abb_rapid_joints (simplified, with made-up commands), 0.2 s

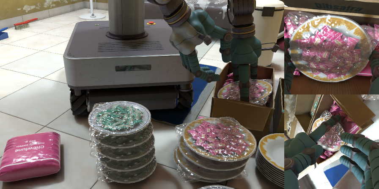R joints 9 115 13 72 63 9 4, 413 296 269, -11 66 -74, 13 -73 -67, 47, tips 0 -39 231, 37 36 235, 0 36 235, -37 36 235. L joints 17 115 -42 77 163 22 -6, 355 458 124, 5 19 -98, 90 -43 -3, 202, tips 0 116 233, 37 -116 235, 0 -123 231, -37 -119 233. Torso joints 7. Camera 1294 -87 626, -88 11 -46, 12 99 0
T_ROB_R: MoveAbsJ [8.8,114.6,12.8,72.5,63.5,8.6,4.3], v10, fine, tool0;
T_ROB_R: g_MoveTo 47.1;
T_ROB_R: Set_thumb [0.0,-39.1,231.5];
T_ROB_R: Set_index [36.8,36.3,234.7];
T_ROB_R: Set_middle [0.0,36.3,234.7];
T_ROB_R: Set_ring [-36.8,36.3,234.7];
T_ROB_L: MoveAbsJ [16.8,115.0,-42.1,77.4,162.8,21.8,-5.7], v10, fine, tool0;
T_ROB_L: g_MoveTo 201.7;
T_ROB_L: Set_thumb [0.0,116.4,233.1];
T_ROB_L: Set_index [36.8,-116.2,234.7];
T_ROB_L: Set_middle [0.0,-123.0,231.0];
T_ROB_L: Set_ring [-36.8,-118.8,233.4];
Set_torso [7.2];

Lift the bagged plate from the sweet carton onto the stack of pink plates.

T_ROB_R: g_MoveTo 47.6;
T_ROB_R: Set_thumb [0.0,-39.0,231.6];
T_ROB_R: Set_index [36.9,36.9,235.3];
T_ROB_R: Set_middle [0.0,36.9,235.4];
T_ROB_R: Set_ring [-36.9,36.9,235.4];
T_ROB_L: MoveAbsJ [17.4,113.4,-42.0,81.0,161.6,27.4,-6.2], v80, fine, tool0;
T_ROB_L: g_MoveTo 196.2;
T_ROB_L: Set_thumb [0.0,97.4,238.1];
T_ROB_L: Set_index [36.9,-108.2,236.7];
T_ROB_L: Set_middle [0.0,-112.7,234.9];
T_ROB_L: Set_ring [-36.9,-109.2,236.2];
